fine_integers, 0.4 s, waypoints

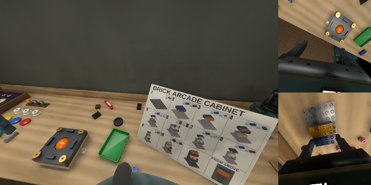R 344 -678 895, 0 0 -100, -96 29 0, 72. L 321 399 1102, 1 -1 -100, 0 -100 1, 110. Base. Camera 116 -12 1350, 80 -11 -59, -14 -99 0
34414,-67774,89490,-18771,25175,-13,7190,32070,39872,110248,31316,16,162,11000,0,0,0

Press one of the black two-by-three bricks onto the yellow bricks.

34623,-67610,91746,-18787,25190,24,7135,32065,39871,110216,31314,15,157,11000,2,6,0
